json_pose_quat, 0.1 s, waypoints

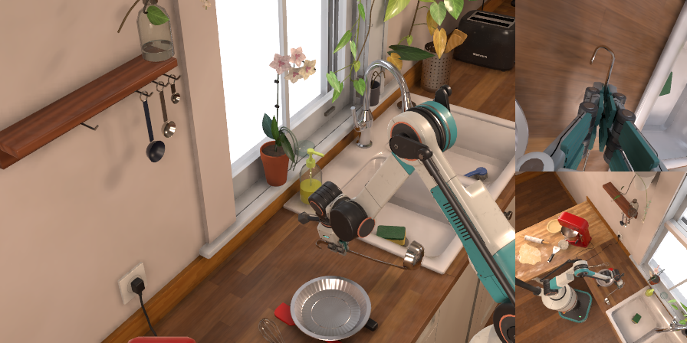R 266 -602 80, -21 -27 -94, -61 -72 34, 3. Camera 630 764 1386, -8 -80 -59, -99 14 -5
{"arm": {"position": [0.266, -0.602, 0.080], "rotation": [0.165, 0.925, -0.338, -0.056], "gripper": 0.003}}

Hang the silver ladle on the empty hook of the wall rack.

{"arm": {"position": [0.268, -0.600, 0.113], "rotation": [0.163, 0.925, -0.337, -0.059], "gripper": 0.000}}
